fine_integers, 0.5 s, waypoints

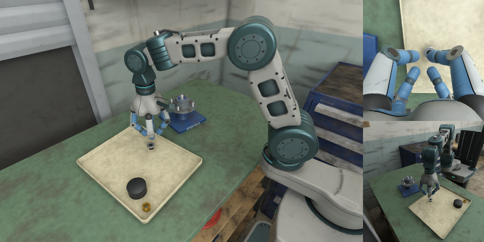R 612 182 74, 0 0 -100, 63 78 0, 27, tips 0 -23 158, 22 0 157, 0 23 157, -22 0 157. Base. Camera 157 502 525, 56 -58 -60, -73 -68 -2
61195,18173,7415,-10534,-29594,57,2689,0,-2303,15756,2250,0,15722,0,2286,15716,-2245,0,15702,0,0,0

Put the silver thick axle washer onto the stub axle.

60940,19626,6539,-10539,-29601,-23,2711,0,-2279,15686,2286,0,15736,0,2320,15729,-2283,0,15717,9,0,2
